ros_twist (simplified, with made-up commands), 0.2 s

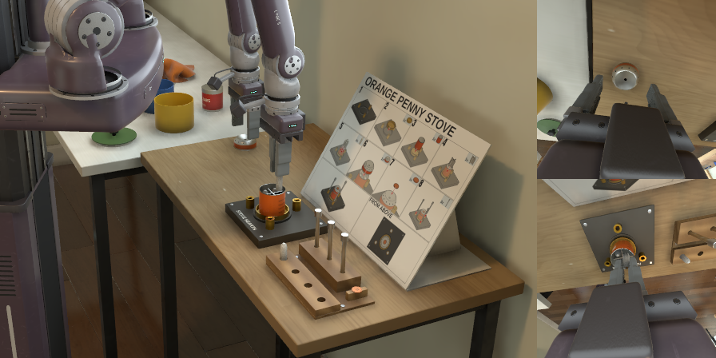R 383 17 130, -1 0 -100, 45 -89 0, 12. L 298 410 52, 0 1 -100, 46 -89 0, 80. Base. Camera 379 -1568 877, -1 90 -44, 100 2 1

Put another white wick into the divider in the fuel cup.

right_twist: {linear: {x: -0.001, y: 0.002, z: -0.076}, angular: {x: 0.00, y: 0.00, z: 0.00}}
right_gripper: {position: 0.010}
left_twist: {linear: {x: 0.000, y: 0.000, z: 0.000}, angular: {x: 0.00, y: 0.00, z: 0.00}}
left_gripper: {position: 0.080}
cmd_vel: {linear: {x: 0.000, y: 0.000}, angular: {z: 0.00}}
